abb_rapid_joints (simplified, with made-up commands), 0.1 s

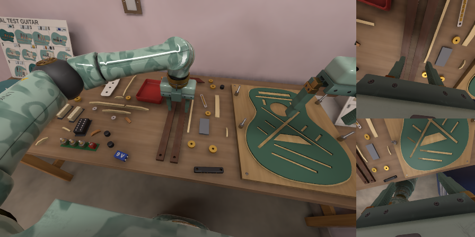R joints 115 61 -88 120 -117 125 -163, 393 -267 1120, 0 0 -100, 0 -100 0, 110. L joints 87 22 -82 90 118 -115 107, 498 74 966, 0 0 -100, 2 -100 0, 53. Torso joints 332. Base. Head 10 52. Camera 143 11 1361, 61 11 -79, 17 -98 0
T_ROB_R: MoveAbsJ [115.3,60.6,-88.1,120.5,-117.2,125.4,-162.6], v10, fine, tool0;
T_ROB_R: g_MoveTo 110.0;
T_ROB_L: MoveAbsJ [86.7,21.7,-82.4,90.3,118.2,-114.9,106.9], v10, fine, tool0;
T_ROB_L: g_MoveTo 52.9;
Set_torso [331.5];
Set_base [0.0,0.0,0.0];
Set_head [10.0,52.0];

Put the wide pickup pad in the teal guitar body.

T_ROB_R: MoveAbsJ [115.3,60.5,-88.1,120.4,-117.2,125.4,-162.6], v300, fine, tool0;
T_ROB_L: MoveAbsJ [86.7,21.7,-82.4,90.2,118.1,-114.9,106.8], v300, fine, tool0;
Set_base [-1.5,-41.9,0.0];
Set_head [9.9,52.0];
